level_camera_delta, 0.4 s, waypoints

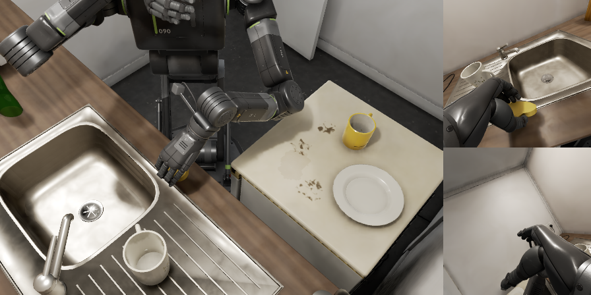R -58 503 749, 97 17 -20, -13 -36 -92, 96, tips 15 -12 123, 21 106 124, 4 106 125, -13 107 122, -28 104 102. L -131 864 557, -22 96 18, 65 1 76, 38, tips 16 -18 124, 21 -71 125, 4 -71 125, -13 -76 122, -28 -90 109. Camera 1896, 0 82 58, 100 0 0

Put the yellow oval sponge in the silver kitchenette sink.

R499500500500500500500 L399511494501519494497t499497499i500500500m500500500r500502500l500500500
